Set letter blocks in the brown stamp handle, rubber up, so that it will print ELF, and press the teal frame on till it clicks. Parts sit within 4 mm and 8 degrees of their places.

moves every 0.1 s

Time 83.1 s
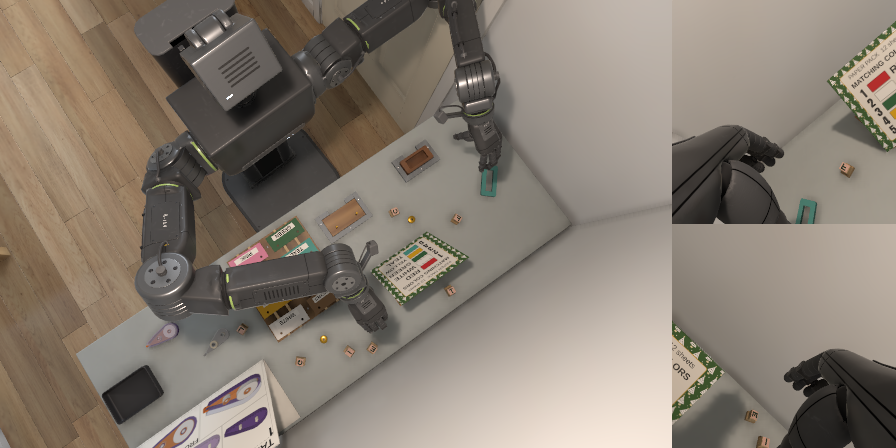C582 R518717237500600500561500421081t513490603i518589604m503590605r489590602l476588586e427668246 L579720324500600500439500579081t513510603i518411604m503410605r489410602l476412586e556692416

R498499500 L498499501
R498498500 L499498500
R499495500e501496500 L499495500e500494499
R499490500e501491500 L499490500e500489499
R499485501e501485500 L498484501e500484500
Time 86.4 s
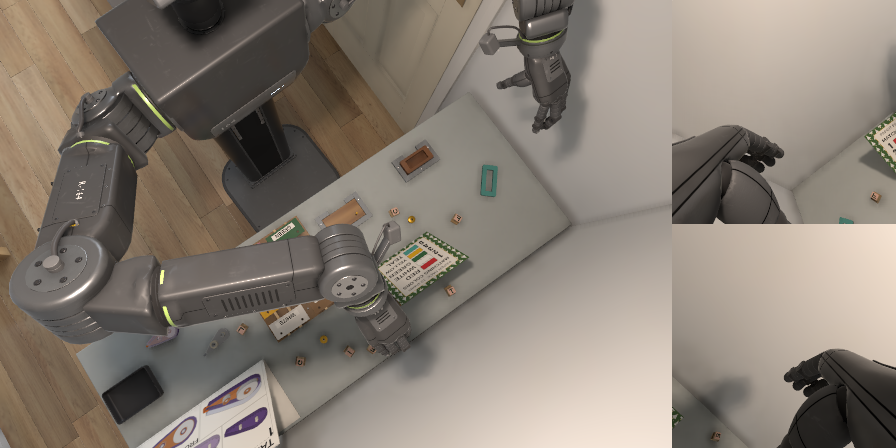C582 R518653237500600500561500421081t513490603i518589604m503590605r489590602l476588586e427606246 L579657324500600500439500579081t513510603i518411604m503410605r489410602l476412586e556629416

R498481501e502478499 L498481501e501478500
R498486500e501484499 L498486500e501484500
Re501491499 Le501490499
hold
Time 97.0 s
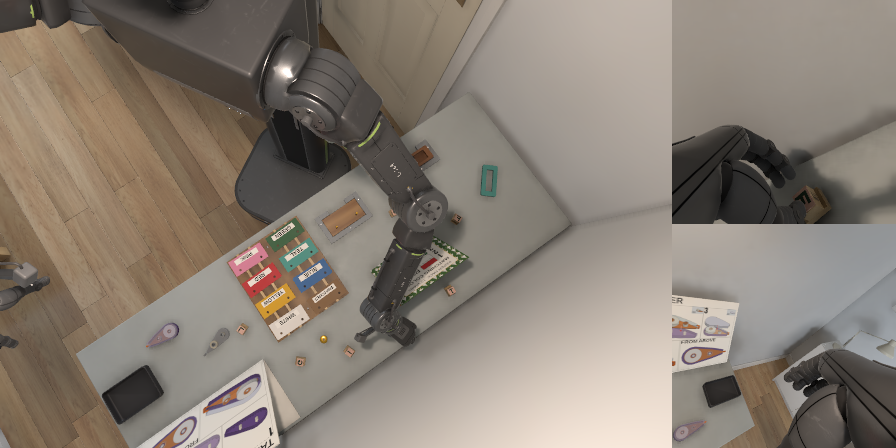C582 R382648237500600500458500409081t513490603i518589604m503590605r489590602l476588586e349599322 L542778213500600500420500560022t513476603i520441605m505441604r492466555l482467549e540690288

L501520502t499508502i500498500m500498501r500500501l500500501
L499514501
L499507501
hold
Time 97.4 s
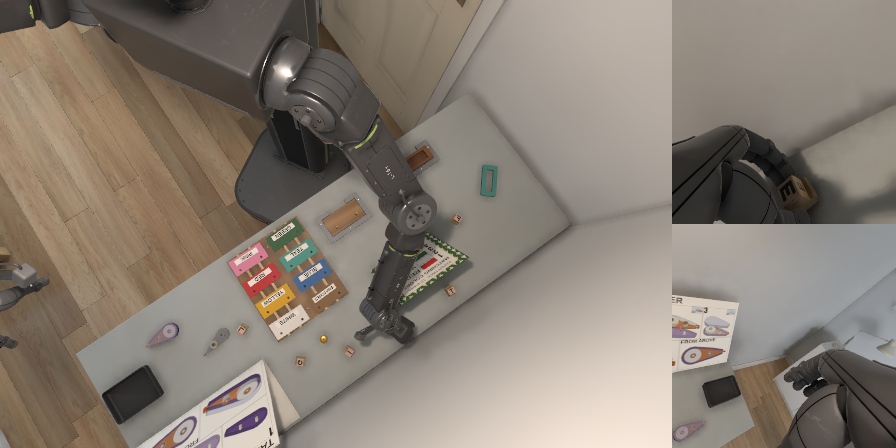C582 R382648237500600500458500409081t513490603i518589604m503590605r489590602l476588586e349599322 L542783213500600500420500560029t512481605i519440605m505439605r492466555l482467550e536693287

hold
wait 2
L500499501
L501499500t500495500i500501500m500503500
Lt500493500i500504500m500505500
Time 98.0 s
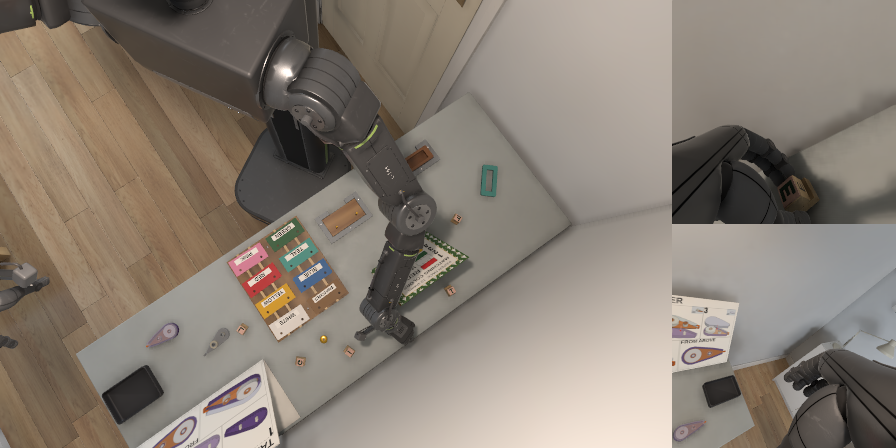C582 R382648237500600500458500409081t513490603i518589604m503590605r489590602l476588586e349599322 L542783213500600500420500560030t512482605i520440605m505439605r492466555l482467550e535694287

Lm500505500
Lt500495500i500504500m500505500
Li500504500m500505500
Lt500500499m499500500
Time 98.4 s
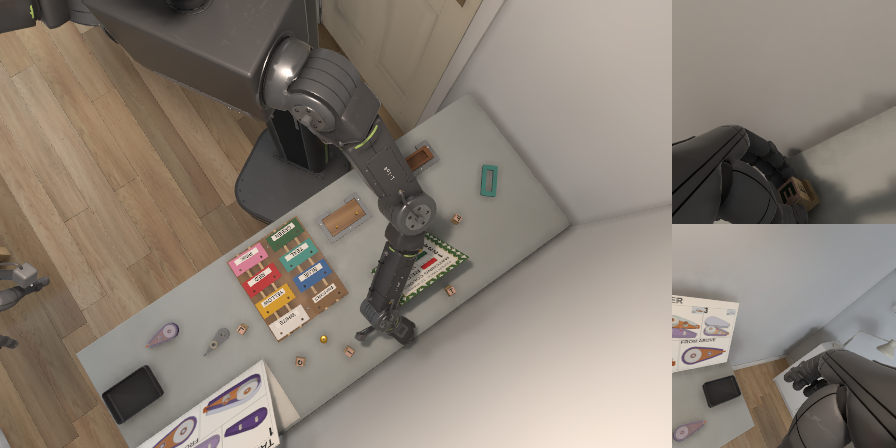C582 R382648237500600500458500409081t513490603i518589604m503590605r489590602l476588586e349599322 L543783212500600500420500560019t512477605i520445605m506445606r492466555l482467550e535694287

Lt501494498i500501500m500502499
Lt501486496i500503499m500505498r500500498l500500498
Lt502480494i499506498m500509497l501500498
Li499508497m499509496r500500497
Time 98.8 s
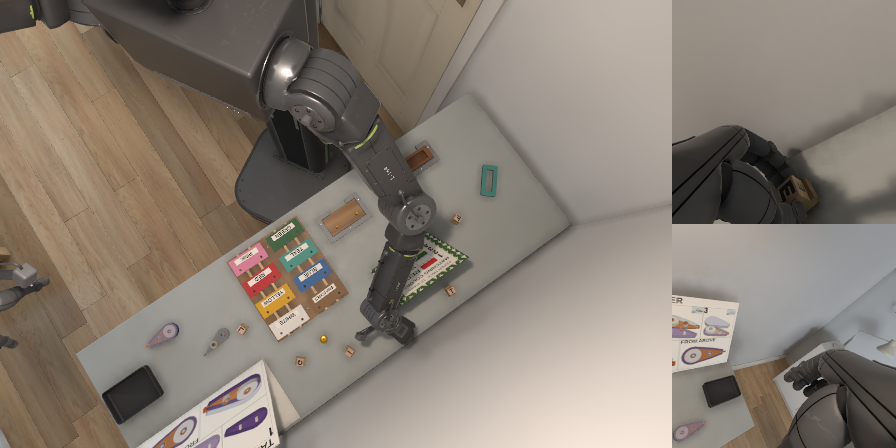C582 R382648237500600500458500409081t513490603i518589604m503590605r489590602l476588586e349599322 L543783212500600500420500560017t513474604i520444605m506444606r492466554l482467548e535694287

L500497501m499510496l501499498
L500487501r500500498
L500474502i499508498r500500498l500500498
L499457503499502500500r500500498l500500498
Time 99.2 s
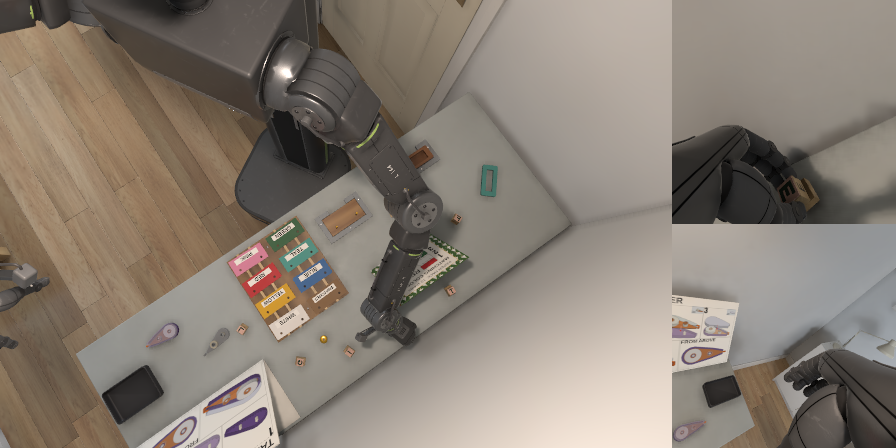C582 R382648237500600500458500409081t513490603i518589604m503590605r489590602l476588586e349599322 L543778213500600500420500560017t513474604i520444605m505445605r492466551l482467546e538692288

L496444506500504500500
L489439514501512499500r500500498l500500498e544454508
L481440523502520499500
L474449533502527498500
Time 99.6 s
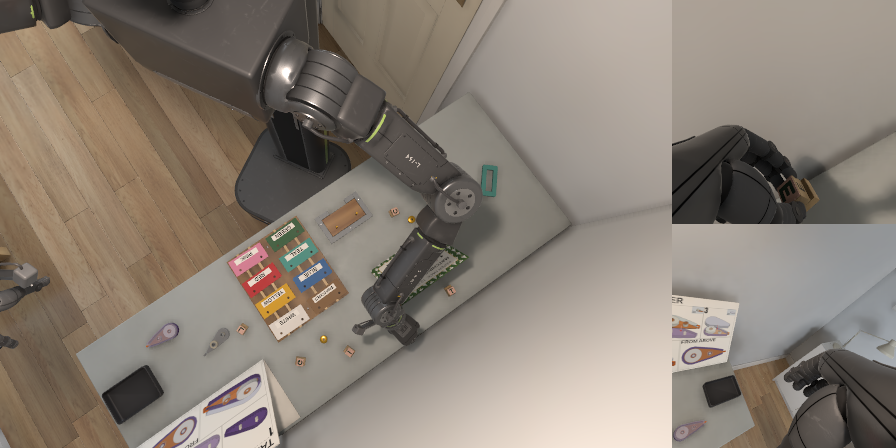C582 R382648237500600500458500409081t513490603i518589604m503590605r489590602l476588586e349599322 L539758217502600500431502572017t513474604i520444605m505445605r492466549l482467544e553678291

L470458539503531498500t501483494r500499498l500499499
L468467543503533498500
L468472545503534498500
L469477548503535498500
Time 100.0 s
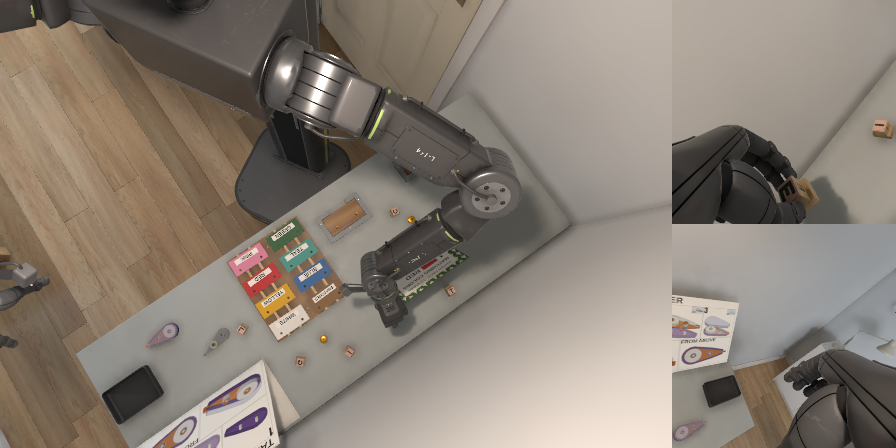C582 R382648237500600500458500409081t513490603i518589604m503590605r489590602l476588586e349600322 L529746231506600500463502593017t513474604i520444605m505445605r492465548l482466543e562655290

L470480550503535497500
L472483553503535497500r499499499l500499499
L475485555502534497500
L479487557501534498500
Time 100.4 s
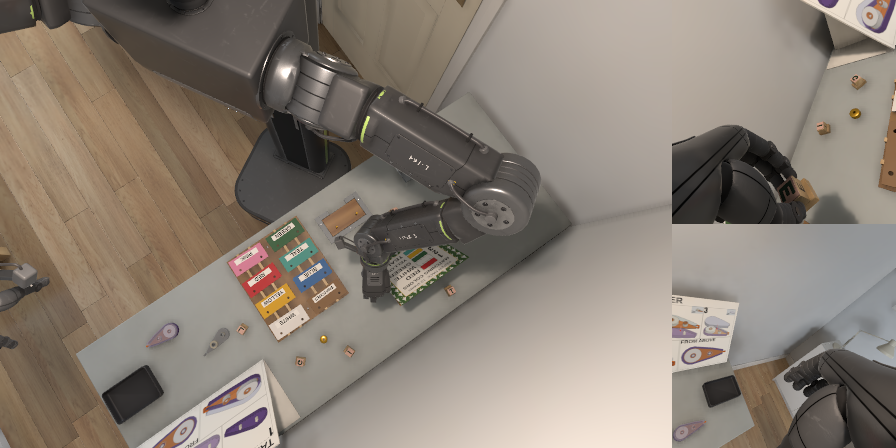C582 R382648237500600500458500409081t513490603i518589604m503590605r489590602l476588586e349599322 L520741249510599498504501600017t513474604i520444605m505445605r491465547l482465542e559636281

L482489560501534498500
L485492562500533497500
L489494565500533497500
L495497569500531498500
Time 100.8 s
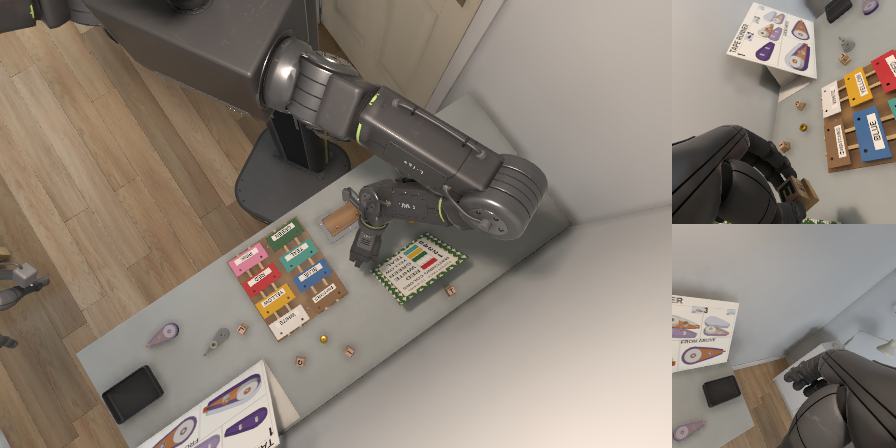C582 R382648237500600500458500409081t513490603i518589604m503590605r489590602l476588586e349599322 L515738270512599494542501591017t513474604i520444605m505445605r491465547l482465542e557631278

L501500571500530498500
L509504573499527498500
L517507574499525498500
L526511573499521499500
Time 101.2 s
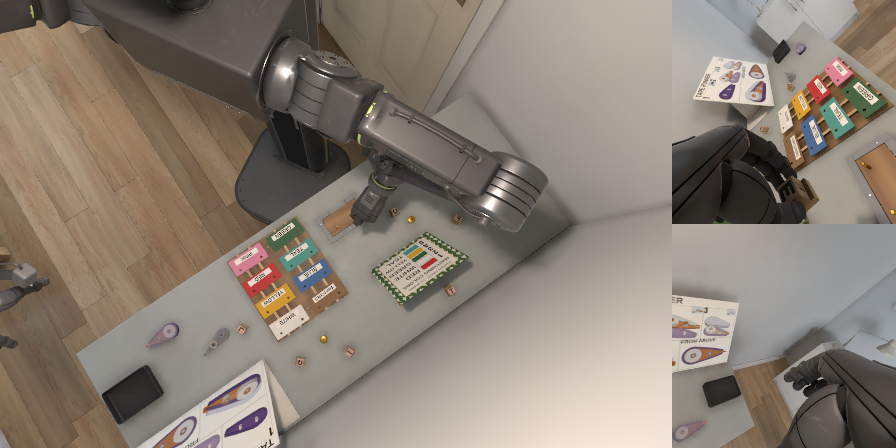C582 R382648237500600500458500409081t513490603i518589604m503590605r489590602l476588586e349600322 L519739294512599488569501573017t513474604i520444605m505445605r491465547l482465542e559636281

L532514571500517499500
L539518568500514499500
L543521564500511499500
L547525559500508500500
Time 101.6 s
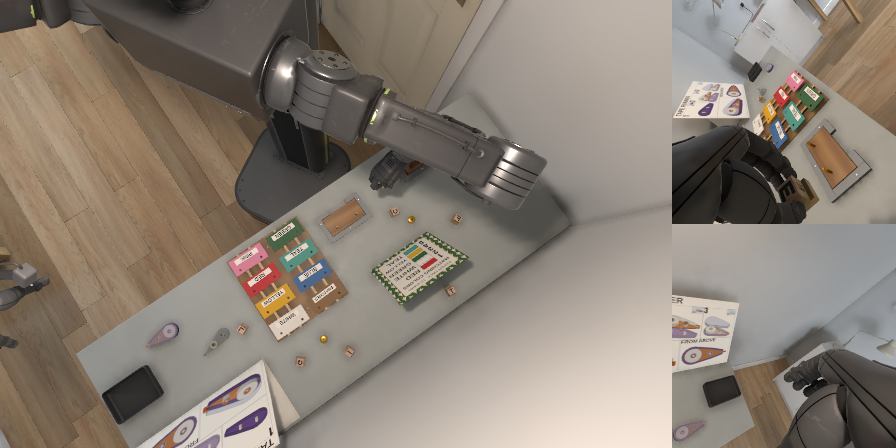C582 R382648237500600500458500409081t513490603i518589604m503590605r489590602l476588586e349600322 L532746316510598485580501561017t513474604i520444605m505445605r491465547l482465542e564644291

L550529555501505500500
L552534550501504499500e507531539
L552537546t500483494r500499500
L547541539
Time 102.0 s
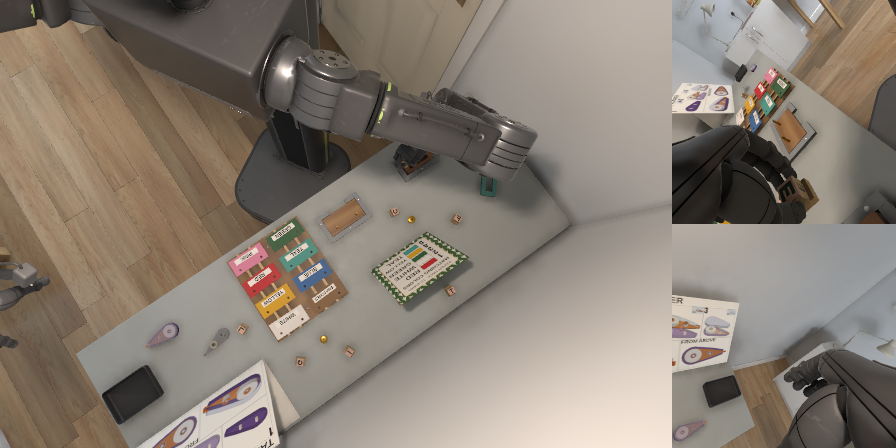C582 R382648237500600500458500409081t513490603i518589604m503590605r489590602l476588586e349600322 L550758333509598485582501557017t512474604i520444605m505445605r491464547l482465542e567655305

L542543533
L532539524
L523533516
L513521509
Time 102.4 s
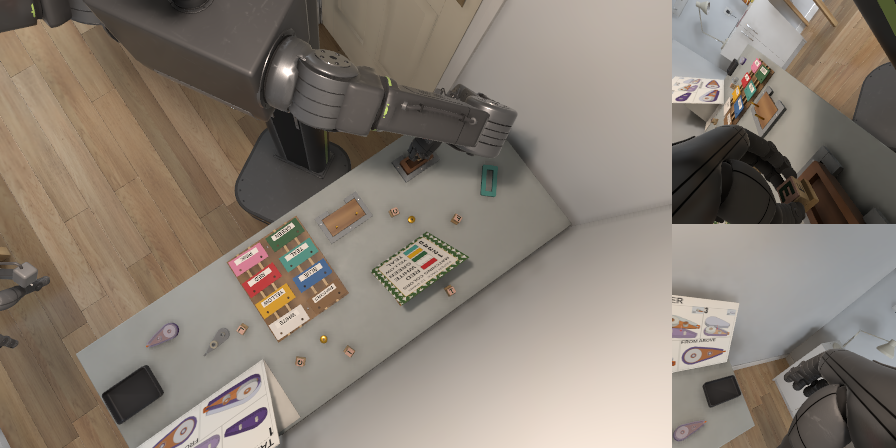C582 R382648237500600500458500409081t513490603i518589604m503590605r489590602l476588586e349600321 L561771341509599485582501557017t512474604i520445605m505445605r491464547l482465542e566667318

L506510503500500499500
hold
hold
L500500501500500499500
hold
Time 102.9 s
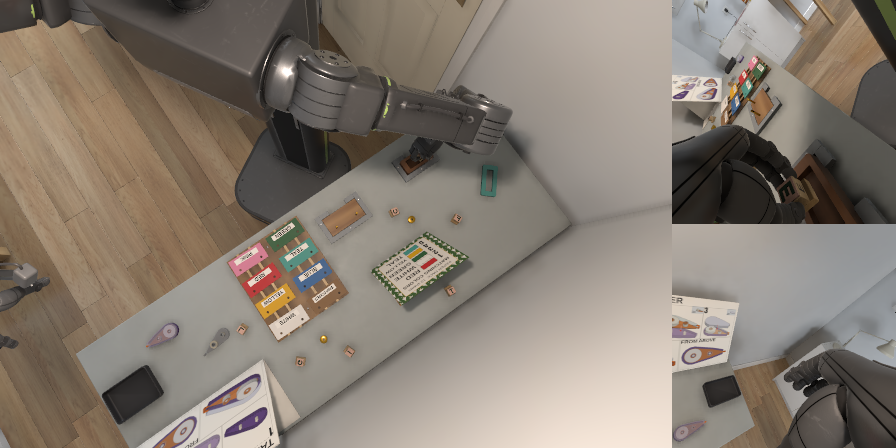C582 R382648237500600500458500409081t513490603i518589604m503590605r489590602l476588586e350600321 L562773342510598485582500557017t512474604i520445605m505445605r491464547l482465542e565669320

hold
hold
hold
L500500500
hold
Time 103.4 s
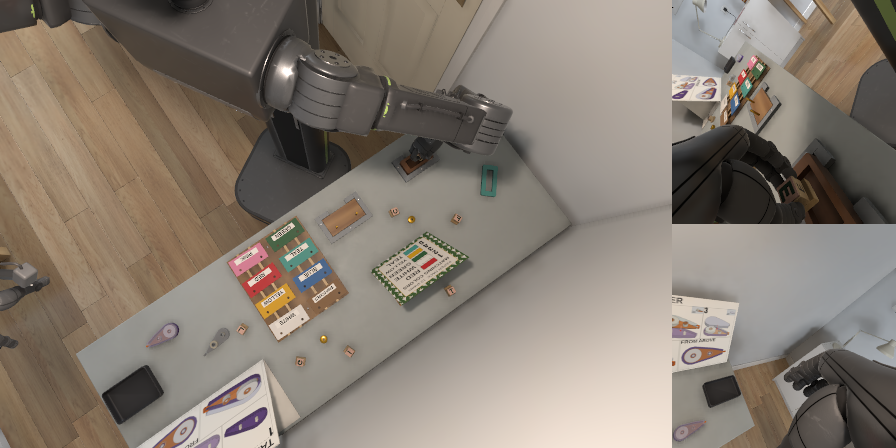C582 R382648237500600500458500409081t513490603i518589604m503590605r489590602l476588586e350600321 L562773342510598485582500557017t512474604i520445605m505445605r491464547l482465542e565669320

hold
hold
L500502501499500501500
L500504501499501502500
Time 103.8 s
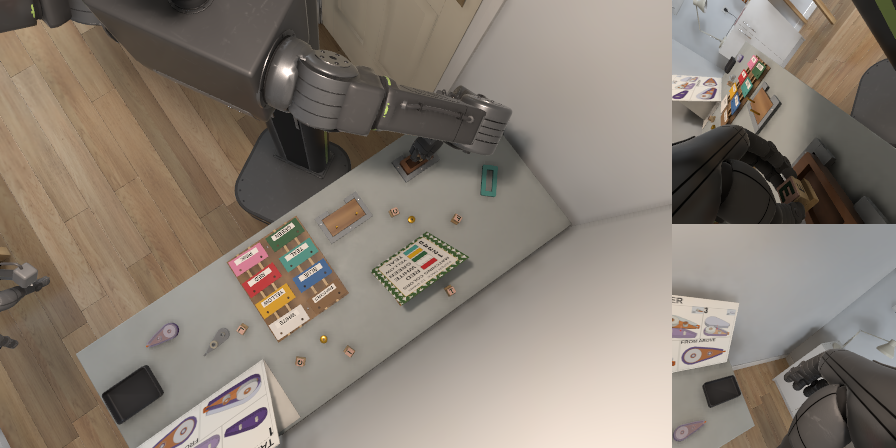C582 R382648237500600500458500409081t513490603i518589604m503590605r489590602l476588586e349600321 L562773341509598485583501556017t512474604i520445605m505445605r491464547l482465542e565669320

L500508501499501502500
L500512501
L499512501
L499509501
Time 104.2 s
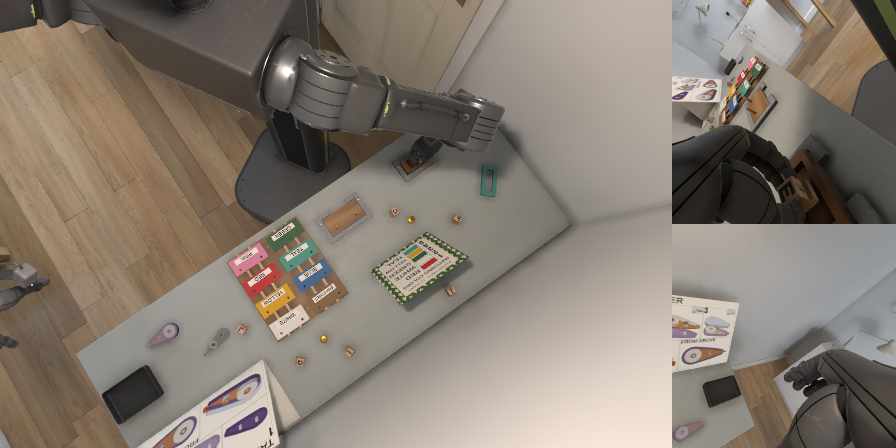C582 R382648237500600500458500409081t513490603i518589604m503590605r489590602l476588586e350600321 L563777341508598484583502556017t512474604i520445605m505445605r491464547l482465542e563672323

L498505503
L498503503500500500500
L499502502502500502500
L500503500505500503500
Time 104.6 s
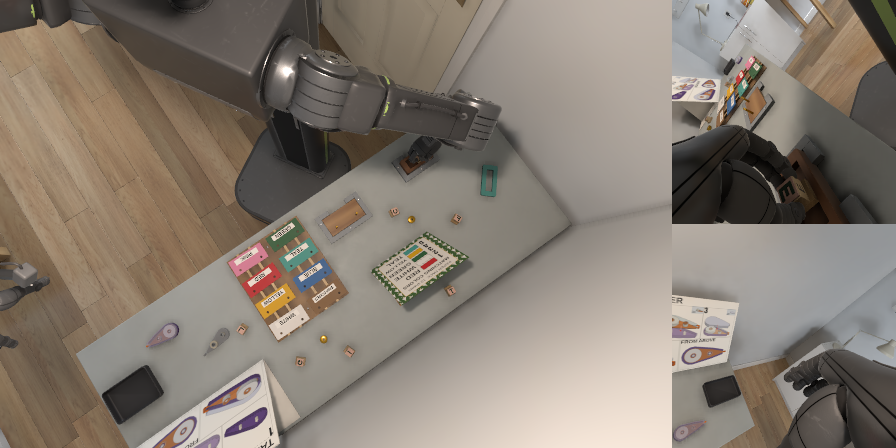C582 R382648237500600500458500409081t513490603i518589604m503590605r489590602l476588586e350600321 L562778342506599486583503556017t512474604i520445605m505445605r491464547l482465542e562674324

L501504498509500506500
L502505496511500507500
L501504496509500506500
L500503496506500504500
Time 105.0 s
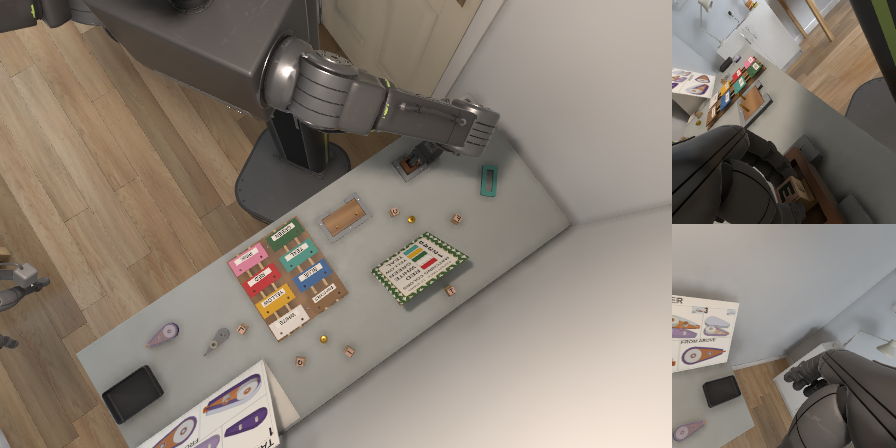C582 R382648237500600500458500409081t513490603i518589604m503590605r489590602l476588586e350600321 L562780341499600497583502556017t512474604i519445605m505445605r491464547l482465542e562675321

hold
hold
Lt502484495i499509497
hold
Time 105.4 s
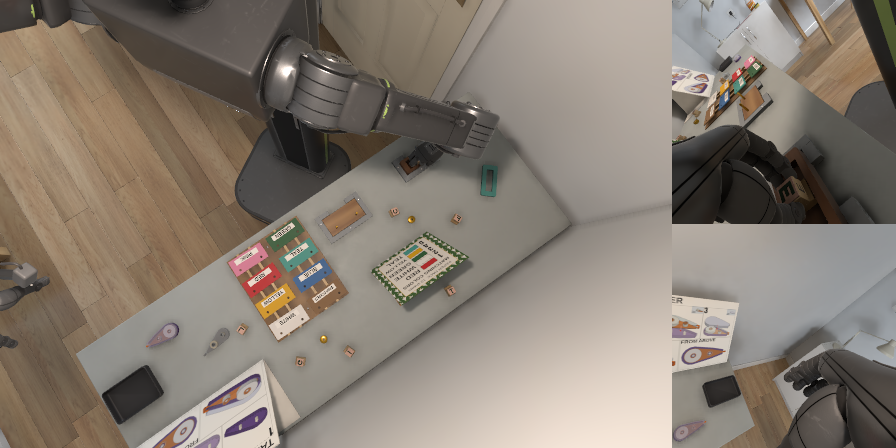C582 R382648237500600500458500409081t513490603i518589604m503590605r489590602l476588586e349600321 L562780340498600498583503556017t512474604i519445605m505445605r491464547l482465542e562675320

hold
L497499500501500500500
L494499498
L491499496
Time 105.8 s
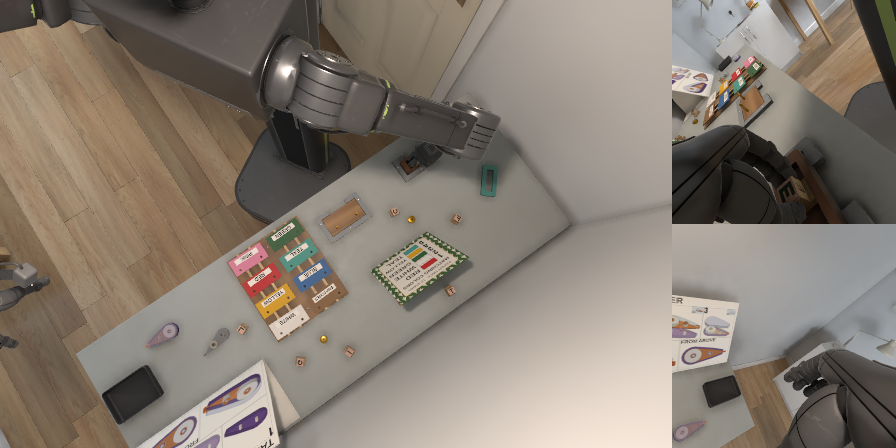C582 R382648237500600500458500409081t513490603i518589604m503590605r489590602l476588586e350600321 L562780340498600499583502556017t512474604i519445605m505445605r491464547l482465542e562675320

L489499494
L489499494
L491500495500499501500
L493500497
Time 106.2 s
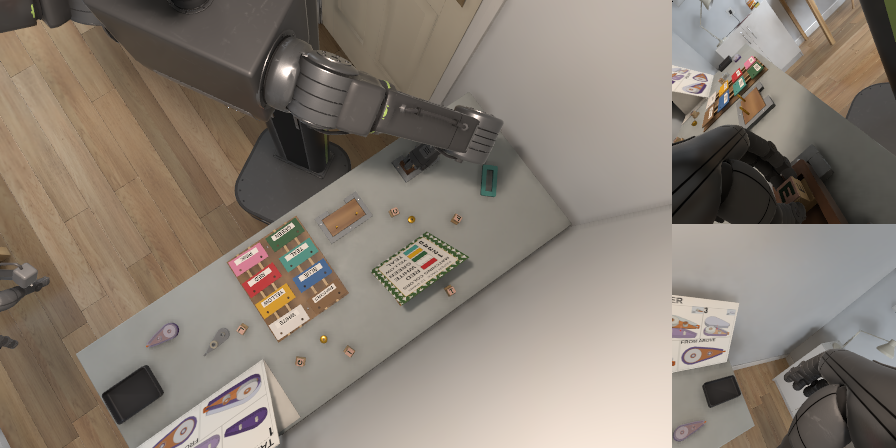C582 R382648237500600500458500409081t513490603i518589604m503590605r489590602l476588586e349600321 L558780337498600500582502557017t512475604i519445605m505445605r491464547l482465542e563673317

L495500498
L497500499
hold
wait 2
Lt501491498i499504499m500505498
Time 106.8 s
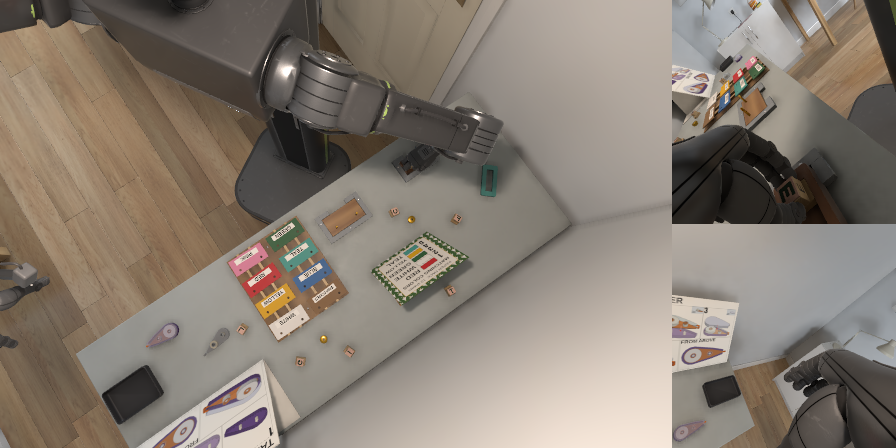C582 R382648237500600500458500409081t513490603i518589604m503590605r489590602l476588586e349600321 L557780337497600500582503557017t512475604i519445605m505445605r491464547l482465542e563673317

Lt499500500i500501500m500501500
Lt500501500i500499500m500499500
Lt500501500i500498500m500498500
Lt500501500i500497500m500497500
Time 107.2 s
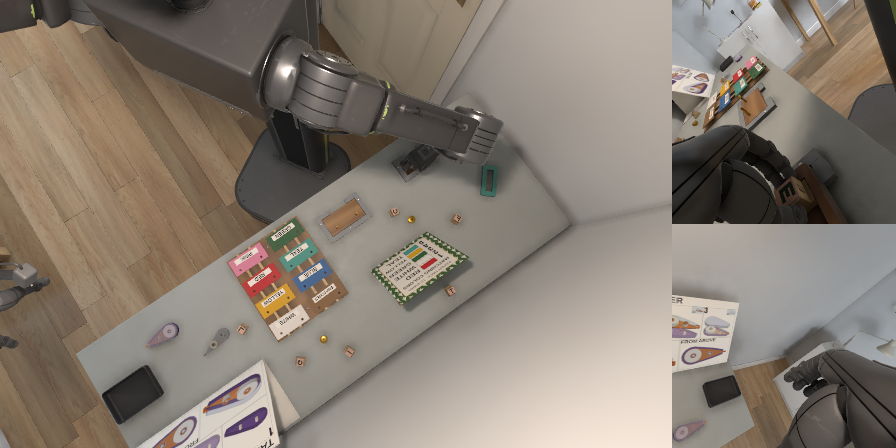C582 R382648237500600500458500409081t513490603i518589604m503590605r489590602l476588586e350600321 L557780337497600500582503557021t512477605i519444605m505444605r491464547l482465542e563673317

Lt500502500i500497500m500497500
Lt500503500m500497500
Lt500504500r500500501l500501501
Lt501503500r500502505l500502504
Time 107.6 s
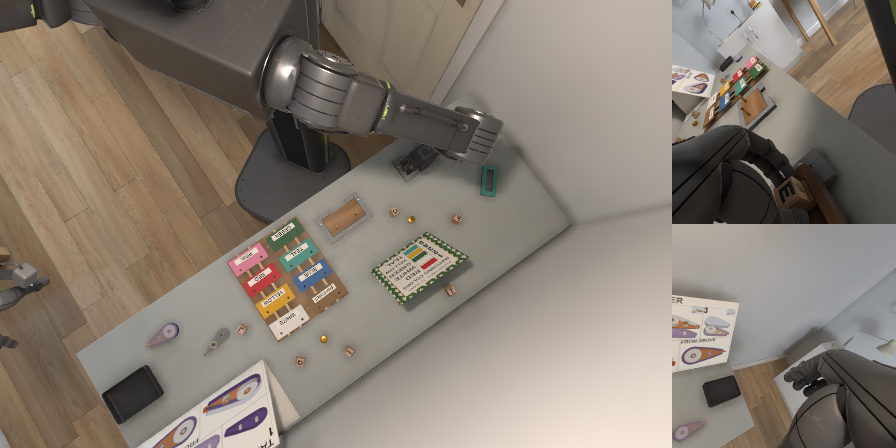C582 R382648237500600500458500409081t513490603i518589604m503590605r489590602l476588586e349600321 L557780337497600500582503557027t512480605i519441605m505440605r491464547l481465543e563673317

Lr500501504l500501503
L500494501r500503504l501501505
L500483501r500501504l501500503
L493475495r500501504l500500502
